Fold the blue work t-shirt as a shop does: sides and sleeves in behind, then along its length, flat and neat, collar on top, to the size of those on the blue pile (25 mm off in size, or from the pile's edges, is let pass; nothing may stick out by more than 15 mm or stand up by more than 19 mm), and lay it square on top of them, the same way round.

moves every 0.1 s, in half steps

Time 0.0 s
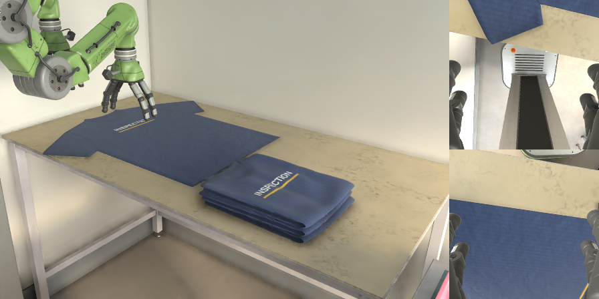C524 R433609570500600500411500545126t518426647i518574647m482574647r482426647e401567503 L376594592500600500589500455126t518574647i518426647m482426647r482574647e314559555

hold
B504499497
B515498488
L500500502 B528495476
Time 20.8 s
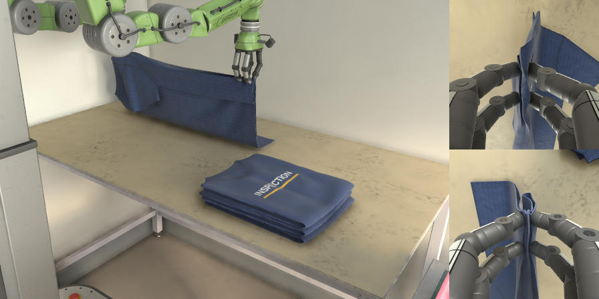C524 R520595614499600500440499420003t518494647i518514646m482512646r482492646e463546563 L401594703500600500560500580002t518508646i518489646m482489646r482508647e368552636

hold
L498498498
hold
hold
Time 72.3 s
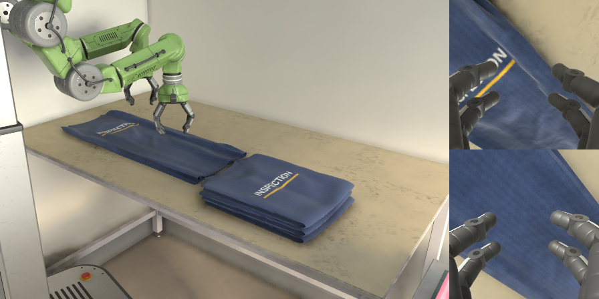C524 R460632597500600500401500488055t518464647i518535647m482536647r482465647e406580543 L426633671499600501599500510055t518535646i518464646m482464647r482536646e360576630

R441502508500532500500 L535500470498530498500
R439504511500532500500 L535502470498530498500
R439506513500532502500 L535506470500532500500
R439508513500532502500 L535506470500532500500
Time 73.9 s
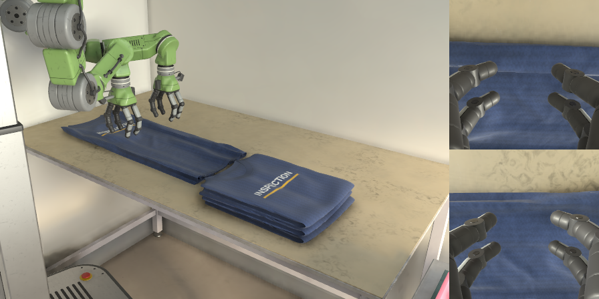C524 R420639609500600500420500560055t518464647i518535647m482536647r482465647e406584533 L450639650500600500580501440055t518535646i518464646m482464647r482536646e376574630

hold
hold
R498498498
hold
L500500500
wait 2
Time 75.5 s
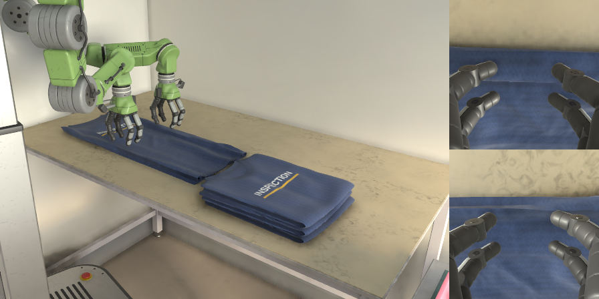C524 R420647608500600500420500560055t518464647i518535647m482536647r482465647e406586533 L451647650500600500580500440055t518535646i518464646m482464647r482536646e377576630

R502532498 L498532498
R500524500 L499524496
R500518498 L500516498
R498510498 L500510498
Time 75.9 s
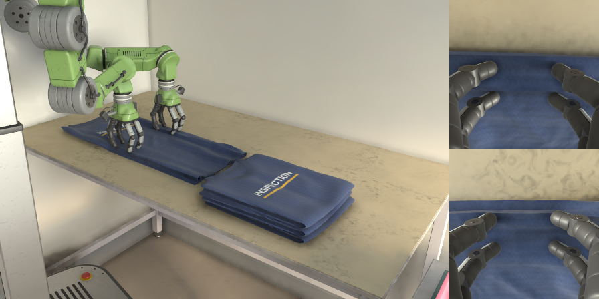C524 R420652608500600500420500560055t518464647i518535647m482536647r482465647e406586533 L451652649500600500580500440055t518535646i518464646m482464647r482536646e377577630

R498504498
hold
L498498500
hold
Ri500501500
hold
R500502500t501499499i500501499
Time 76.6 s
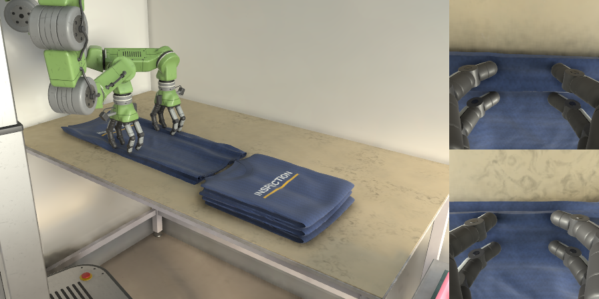C524 R420652608500600500420500560055t518464647i518536647m482536647r482465647e406586533 L451652649500600500580500440055t518535646i518464646m482464647r482536646e377577630

hold
hold
Ri500501500
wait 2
R500502500i500501501 L498502498
Rt499500501 L498506498
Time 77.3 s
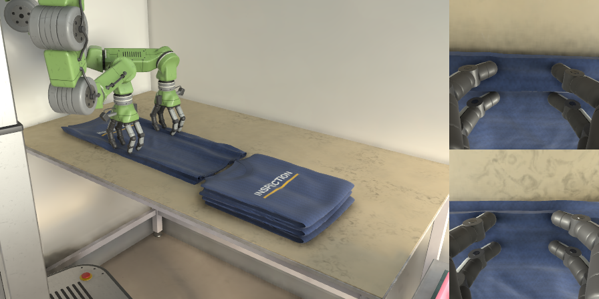C524 R421653608500600500420500560057t519464646i518536646m482536647r482465647e406587533 L451653649500600500580500440055t518535646i518464646m482464647r482536646e377577630

R498502500 L498506500
R498502500 L500504500
R498504498i500499500 L500504500
hold
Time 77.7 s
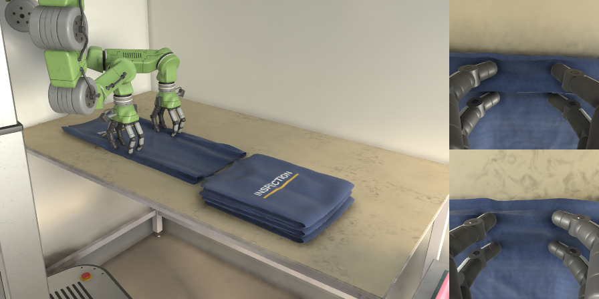C524 R421653608500600500420500560057t518464647i518537647m482536647r482465647e406587533 L451654649500600500580500440055t518535646i518464646m482464647r482536646e377577630

L498502500
R498502500
R498504500 L498502498
L498504498
R498502498 Lt501501501
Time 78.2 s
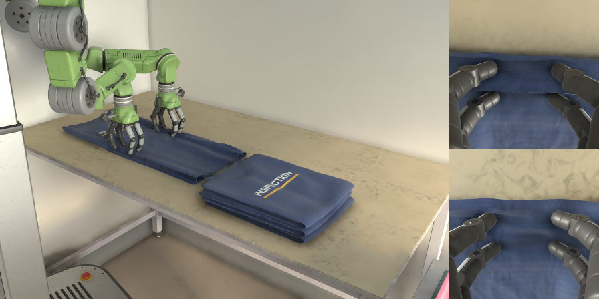C524 R421654608500600500420500560056t518464647i518536647m482536647r482465647e406587533 L451654649500600500580500440055t518535646i518464646m482464647r482536646e377578630

R500504498t501501500 Li500499501
Rr500499500 L498504500
R498504500m500501500
hold
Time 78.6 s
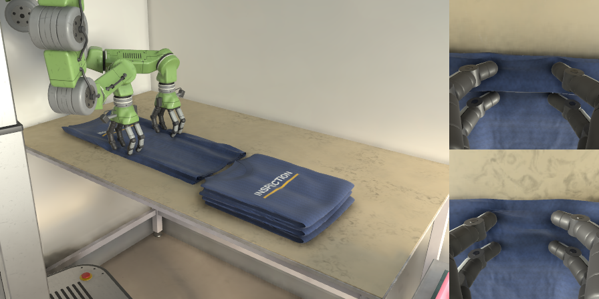C524 R421654608500600500420500560056t519464647i518536647m482535647r482464647e406587533 L451654649500600500580500440055t519536647i518464647m482464647r482536646e378577630

hold
Rm500501500 Lt499501500
Lm500499500
hold
R500504498t499500500m500502500r500499500 Lr500501501
hold
R500506498i500501500 L498506500t500500499i500498500
hold
Lr500501500
Rt500500499
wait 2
Rt501500500 Lt500501501
Rt501504500i500496500m500496500r500504500 Lt500496501i500504500m500504500r500496500
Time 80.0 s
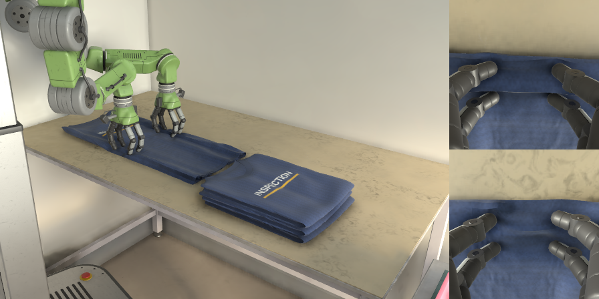C524 R421654608500600500420500560056t518464646i518536646m482536646r482464646e406587533 L451654649500600500580500440056t518536646i518464647m482464646r482535647e378577630

Ri500495500m500495500 Li500505500m500505500r500495500
Rr500504500 Lt500495500i500505500
R500506498t500504500i500495500m500495500r500504500 Lt500495500i500505500m500505500r500495500
Ri500495500r500504500 Lt500494500i500505500m500505500r500495500
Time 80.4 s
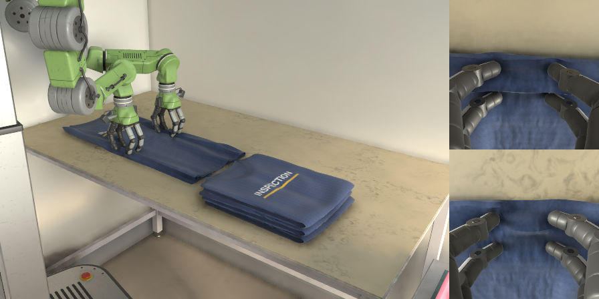C524 R421654609500600501420500560049t519468646i518533646m482532646r482467646e406587533 L451654649500600500580500440048t518532647i518468647m482467646r482532647e378577630

Rt500504500i500495500m500496500 Lt500495500i500505500m500505500r500495500
R498508498t500504500i500495500m500496500r500504500 Lt500494500i500505500m500505500r500495500
Ri500495500m500496500 L496506499t500494500i500505500m500505500r500495500
R499506496t500504501m500496501r500504501 Lt500494500i500505500m500505500r500495500
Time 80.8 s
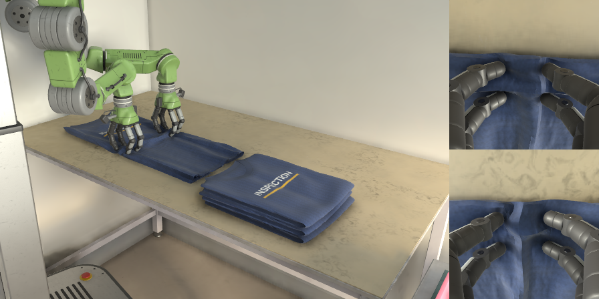C524 R420654609500600501420500560039t519472646i518528646m482528646r482471646e406587533 L451654649501600500580500440035t518524647i518473647m482473646r482526646e378578630

Ri500495501m500496501r500504501 Lt500494499i500505500m500505500r500495500
Rt500504500i500496500m500496500 Lt500494499i500505500m500505500r500495500
Rt500505500i500495500m500495500r500504500 Lt500494500i500505500r500495500
Rt500505500i500494500m500495500r500505500 Li500505500m500504500r500496500
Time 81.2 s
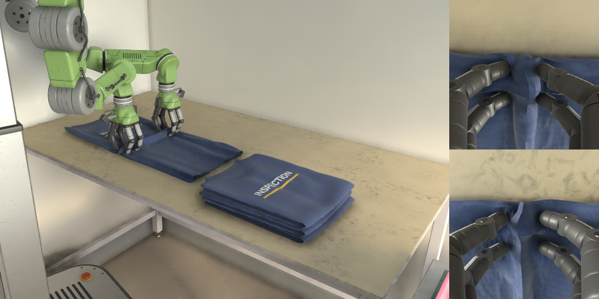C524 R420654609500600501420500560031t519476647i518524647m482524646r482475646e406587533 L451654649501600500580500440025t518518647i518477647m482478646r482521646e378578630

Rt500505500m500495500 L498506498498500500500t500495500i500505500m500504500r500496500
Rt500505500i500495500m500495500r500504500 Lt500494500i500505500m500504500r500496500
Rt500506500i500494500m500496500r500504500 Lt500494500i500505500m500504500r500496500
Rt500506500m500496501r500504501 Lt500494499i500505500m500504500r500496500
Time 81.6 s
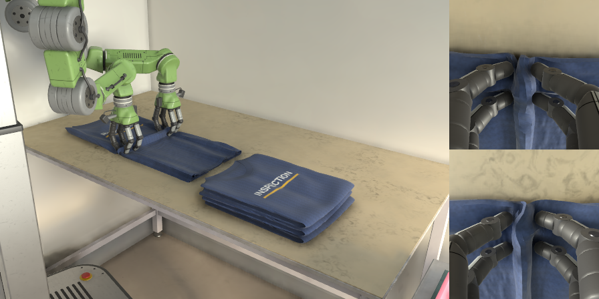C524 R420654609500600501420500560022t519481647i518519647m482519646r482479646e406587533 L451654649501600500580499440017t518514647i518481647m482480646r482517646e378578630

Rt500506500i500495500m500496501r500504501 Lt500494499i500505500m500505500r500496500
R500506498t500506500i500494500m500495500r500504500 Lt500494499i500505500m500505500r500496500
Rt500506500i500494500m500494500r500505500 Lt500494500i500506500m500505500r500495500
Rt500506500i500494500m500494500r500505500 L496506499t500499499i500501499m500506499r500495500
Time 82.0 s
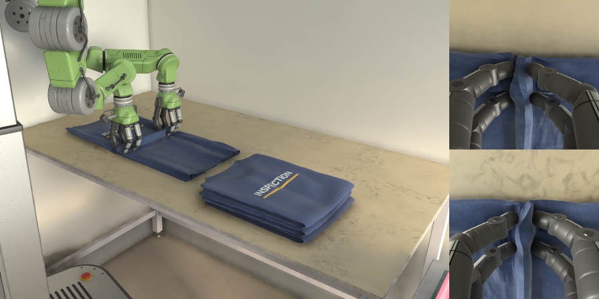C524 R420654609500600500420500560010t519488647i518514647m482514647r482484646e406587533 L451654649501600500580499440010t518509648i518483647m482483647r482513647e378577630

Rt500507499i500493499m500494500r500505500 Lm500507499r500495500
Rt500507499i500493499m500494499r500505500 Lr500494499
Rt500502499i500498499m500493499r500506500 Li500501500m500502500r500493500
Rm500498500 Lt500492497i500511496m500512495r500488495
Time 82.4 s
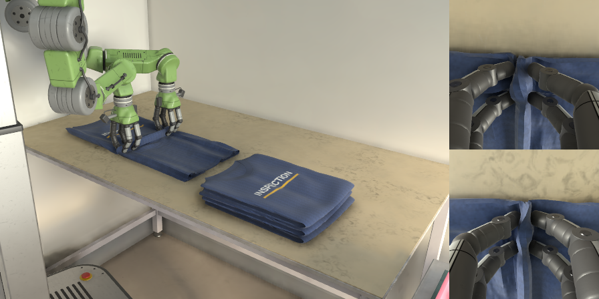C524 R420654609500600501420500560006t519491648i518513648m482511648r482487648e406587533 L451654649501600500580499440011t518510647i518483647m482484648r482511648e378577630

R499506496t500506498i500493498m500494498r500505498 Lt500483491i500524489m500526487r500476486
Rt500515493i500479491m500481490r500519491 Lt500476486i500535481m500537478r500466477
Rt500523487i500468482m500469481r500530482
Rt500527484i500463477m500464477r500535478 Lm500535480r500468480
R500506498m500466478 Li500532482
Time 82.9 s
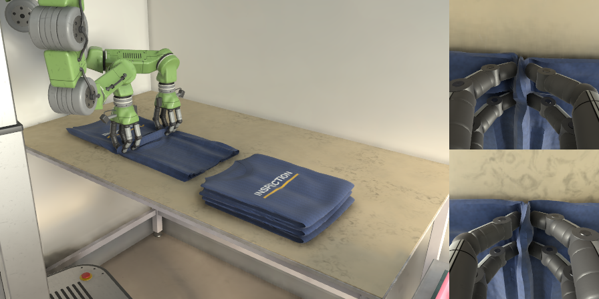C524 R421654609500600500420500560003t518493647i518512647m482509646r482489646e406587533 L451654649500600500580499440004t518507645i518486645m482487646r482508646e378578630

hold
R499508496
L498506498
R499506496
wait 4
R500498498e500492500 L498498500e500492500
R500484498e500478500 L498484500e500478500
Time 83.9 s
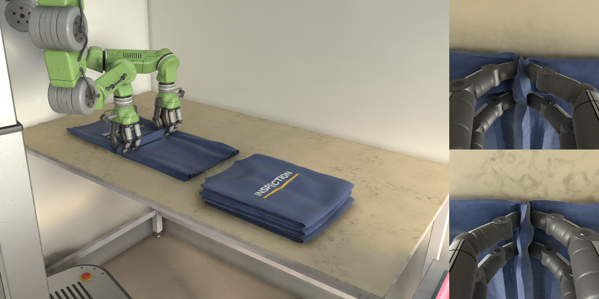C524 R421654608500600500420500560003t518493647i518512647m482509646r482489646e406586533 L451654649500600500580500440004t518507645i518486645m482487646r482508646e378577630

R498472498e500468500 L498472498e500470500
R498472498e500470500 L498472498e500472500
L498484498
hold
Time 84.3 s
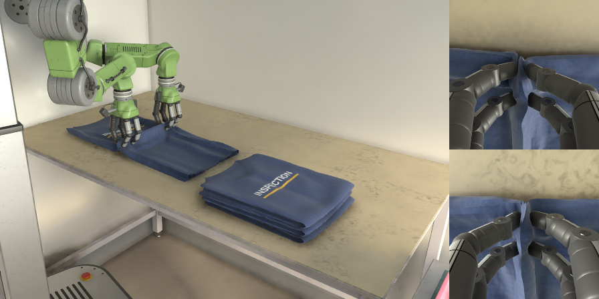C524 R421649608500600500420500560003t518493647i518512647m482509646r482489646e406581533 L451649649500600499580499440004t518507645i518487645m482487646r482508646e378572630

hold
hold
hold
hold
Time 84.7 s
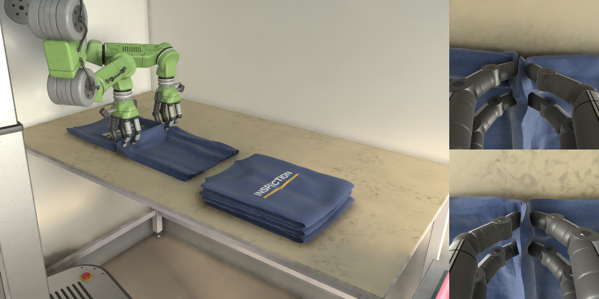C524 R421649608500600500420500560003t518493647i518512647m482509646r482489646e406581533 L451649649500600499580499440004t518507645i518487645m482487646r482508646e378572630

R498492498 L498492500
R498484498 L498484498
R498476500 L500476498
R498468500 L500468500
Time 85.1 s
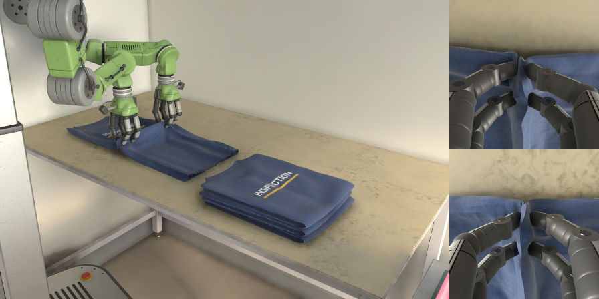C524 R421646608500600500420500560003t518493647i518512647m482509646r482489646e406581533 L451646649501600499580499440004t518507645i518487645m482487646r482508646e377571630

R498460500 L498460500
R498456498 L498456500
R498456498 L500454500
R498456500 L500456500
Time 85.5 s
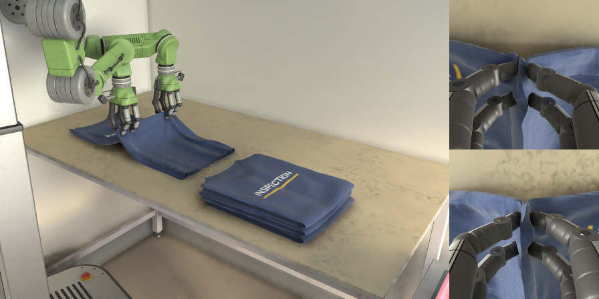C524 R421638608500600500420500560003t518493647i518512647m482509646r482489646e406579532 L451638649501600499580499440004t518507645i518487645m482487646r482508646e376570630

R498456500 L500456500
R500456500 L500454500502500502500
R500454498 L500454500
R498454498 L500454500
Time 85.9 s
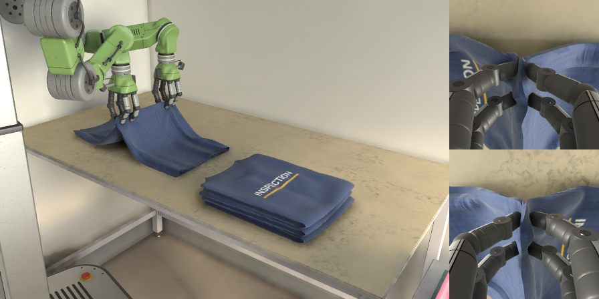C524 R421627608500600500420500560003t518493647i518512647m482509646r482489646e406577533 L451627649500600500580500440004t518507645i518487645m482487646r482508646e377567630

R498456500 L498454502
R498456500 L498454502
R498454500 L500456500
R498456500 L500456500
